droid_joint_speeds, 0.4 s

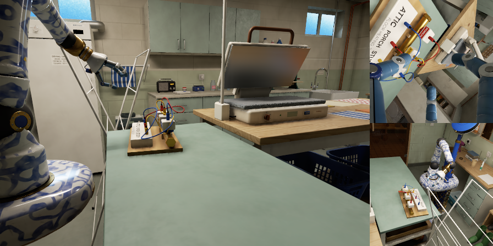R joints -55 10 25 103 -61 63 96, 346 421 279, 77 12 -62, 61 12 78, 73, tips 0 -44 146, 38 22 147, -39 22 147. Torso joints 495. Base. Camera 302 -601 298, 32 92 -23, 94 -33 -1

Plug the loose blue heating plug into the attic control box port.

done
